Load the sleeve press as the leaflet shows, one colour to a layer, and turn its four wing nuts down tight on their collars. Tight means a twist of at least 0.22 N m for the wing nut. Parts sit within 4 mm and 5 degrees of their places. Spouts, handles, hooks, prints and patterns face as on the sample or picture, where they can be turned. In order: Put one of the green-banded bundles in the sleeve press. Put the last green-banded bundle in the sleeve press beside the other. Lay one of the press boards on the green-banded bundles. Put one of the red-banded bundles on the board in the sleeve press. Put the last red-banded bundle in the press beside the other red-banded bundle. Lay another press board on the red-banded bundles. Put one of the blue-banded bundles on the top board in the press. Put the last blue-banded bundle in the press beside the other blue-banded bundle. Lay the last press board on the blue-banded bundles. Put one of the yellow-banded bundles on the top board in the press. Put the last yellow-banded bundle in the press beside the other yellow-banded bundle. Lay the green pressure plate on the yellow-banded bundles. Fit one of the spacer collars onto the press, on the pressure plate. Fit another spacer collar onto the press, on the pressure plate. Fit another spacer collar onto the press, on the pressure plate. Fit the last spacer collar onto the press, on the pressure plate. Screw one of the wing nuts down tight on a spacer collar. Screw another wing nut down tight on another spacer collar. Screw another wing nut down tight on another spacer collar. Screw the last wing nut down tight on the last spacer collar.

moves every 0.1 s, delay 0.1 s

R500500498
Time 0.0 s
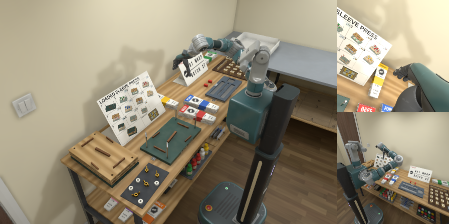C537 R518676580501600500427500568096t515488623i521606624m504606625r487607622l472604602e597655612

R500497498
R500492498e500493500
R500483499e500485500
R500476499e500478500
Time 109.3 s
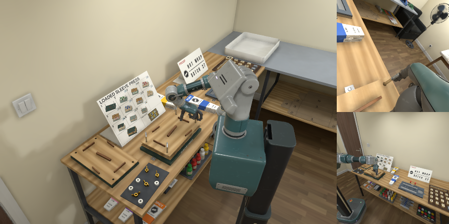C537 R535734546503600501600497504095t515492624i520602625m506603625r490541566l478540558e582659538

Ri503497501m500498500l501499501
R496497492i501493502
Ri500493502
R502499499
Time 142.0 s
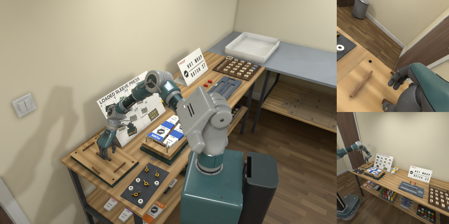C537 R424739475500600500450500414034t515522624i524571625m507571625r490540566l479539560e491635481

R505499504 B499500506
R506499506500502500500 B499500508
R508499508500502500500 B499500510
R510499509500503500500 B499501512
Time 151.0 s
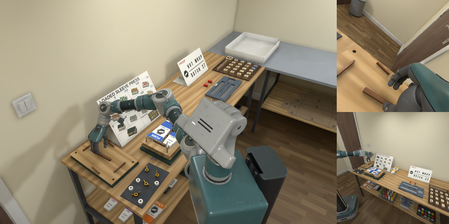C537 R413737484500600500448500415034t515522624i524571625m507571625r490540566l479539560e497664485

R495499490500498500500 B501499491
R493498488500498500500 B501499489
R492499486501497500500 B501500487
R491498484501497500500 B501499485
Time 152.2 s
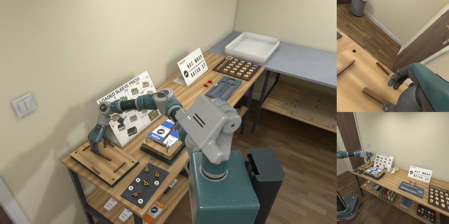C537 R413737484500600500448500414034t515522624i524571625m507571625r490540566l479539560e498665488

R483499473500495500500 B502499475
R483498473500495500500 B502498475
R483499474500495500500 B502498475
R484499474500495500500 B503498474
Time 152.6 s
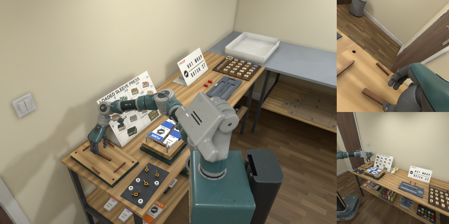C537 R413737484500600500448500414034t515522624i524571625m507571625r490540566l479539560e498666489

R484499473500495500500 B503498475
R484499473500495500500 B502498475
R484499475500495500500 B502499476
R486499476500495501500 B502499477
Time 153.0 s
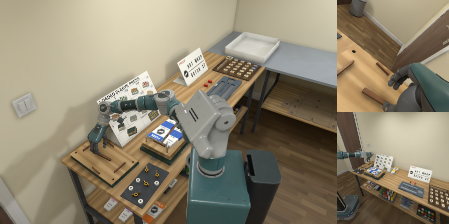C537 R413738484501600500448500414034t515522624i524571625m507571625r490540566l479539560e498667490

R486498477500496501500 B502499478
R486499478500496500500 B501498479
R487499480500496500500 B501498480
R489499481500496500500 B502499482
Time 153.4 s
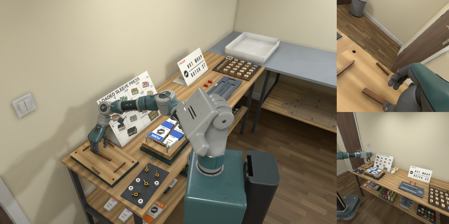C537 R413737484500600500448500414034t515522624i524571625m507571625r490540566l479539560e499668490

R490499483501497500500 B502499484
R490499484501497500500 B502499486
R492499486 B501499488
R494499488500498501500 B501500490
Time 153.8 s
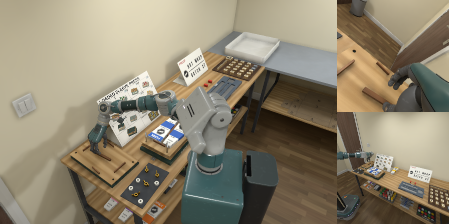C537 R413737484500600501448501414034t515522624i524571625m507571625r490540566l479539560e499669490

R496499490 B500500491
R497499492500499500500 B500500493
R498499495500499500500 B500499496
R499499497
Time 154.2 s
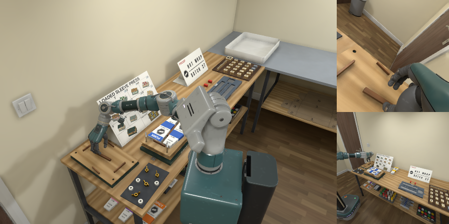C537 R413737484500600501448500415034t515522624i524571625m507571625r490540566l479539560e499669490

hold
hold
hold
R501507499t500501500i500498500m500498500
R501517499t500504500i500495500m500495500
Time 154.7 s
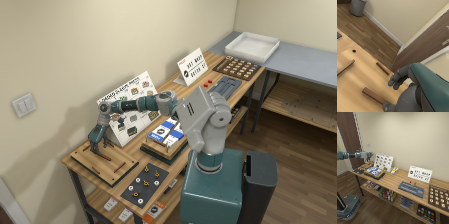C537 R413737484500600500448500414034t515522624i524571625m507571625r490540566l479539560e499669490

R502525499i500495500m500495500
R502527500t500504500i500496500m500496500
R502523500t499500500i500499500m500499500
R501516499t500506499i500497499m500496499r500500499l500500499
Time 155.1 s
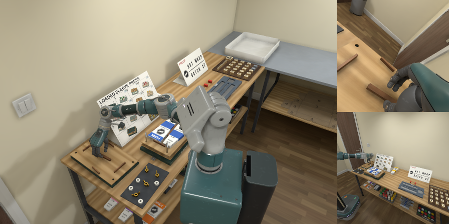C537 R413748485500600500448500414024t515527624i524565625m506566625r490540566l479539560e497674488

R501507498t500501500i500499500m500499500r500500499l501500500
Rt501503499i500498499m500498499l501500500
Rt501509498i499496499m500496498r500500498l500500498
Rt501513497i499494499m499494498r500500497l500500497
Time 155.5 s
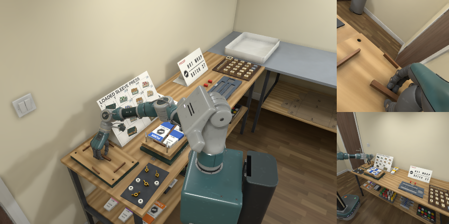C537 R413750485499600501448500414019t515529624i523563625m506563625r490540565l479539559e497675488

Rr500500497
Rt501510497i500495499m500495499r500500497l501501497
Rt501511496i500495498m500496498r500500497
Rt501513496i499493498m500494498r500500497l500501498
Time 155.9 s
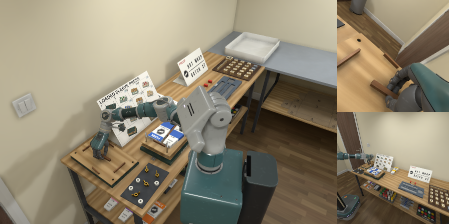C537 R413750484499600500448500414008t516536622i523559624m506559624r490540561l479540555e497675488

Ri499493498m500493498r500501497l500500498
R501496499l500500498
R501488499t501514495i499492498m499493497r500501498l500501498
R502479494500497500500m499492497r500501498l500501498
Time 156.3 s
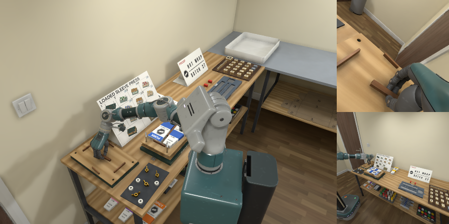C537 R413750485500600500448500414007t516536623i523559624m507559624r490541558l479540553e497675488

R503471485500492500500
R503470477500486500500
R503474472500483500500t501515495i499491497m500492497r499501499
R503479469500481500500
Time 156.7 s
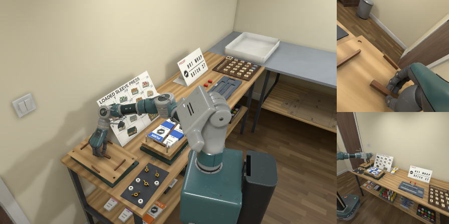C537 R414740479500600500460500408007t516536623i523558625m506558624r490542556l478541551e497670489

R504482469500480500500
R503481469500480500500
R503482469499481500500
R503482468499481500500
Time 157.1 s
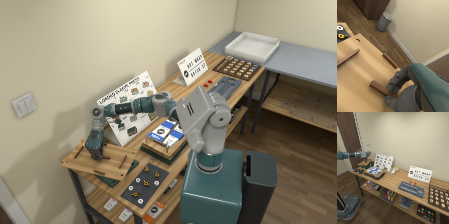C537 R415732466499600500487500401007t516536623i524558625m506558625r490542556l478541551e493667487

R504483467500481500500
R504483466500480500500
R504484466500480500500
R504485465499481500500t502516494r500501500
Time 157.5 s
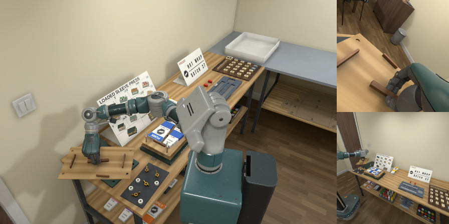C537 R416726453499600499515499401007t516536623i524558625m506558625r490542556l478541551e487665483

R504486464499481500500
R504487463500481500500
R504488463500481500500
R504488463500481500500
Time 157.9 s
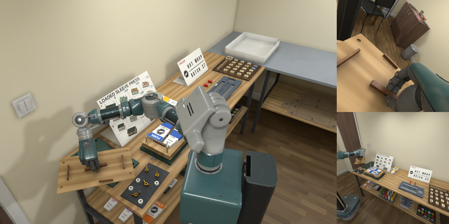C537 R417721439499600498541499409007t516536623i524558625m506558625r490543556l478541551e480664478

R504489463500481499500e479493480
R503490462500480499500
R502491462499480500500
R502491462499481500500
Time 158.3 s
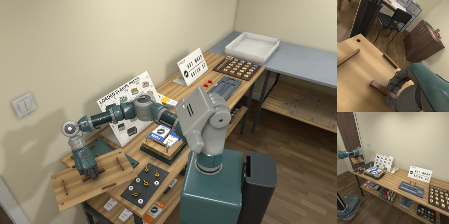C537 R418717424501600498565498424007t516536623i524558625m506558625r490543556l478541551e472661469

R503492462500481500500
R503493464500482500500
R502494467500484500500
R502495475500488500500
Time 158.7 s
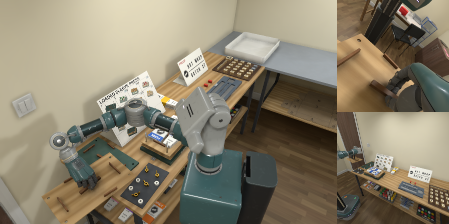C537 R419714409501600498582498443007t516536623i524558625m506558625r490543556l478541551e465660459

R502497483500492500500
R501498491500495500500
R501498495
hold
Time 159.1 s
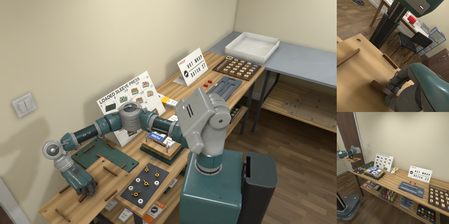C537 R419713403502600498588497453007t516536623i524558625m506558625r490543556l478541551e462660454

hold
R501499499m499491495
hold
hold
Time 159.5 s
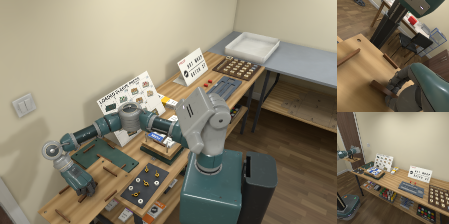C537 R419713403502600498588497453007t516536623i524558625m506558625r490543556l478541551e462660454

hold
R501500500
hold
hold
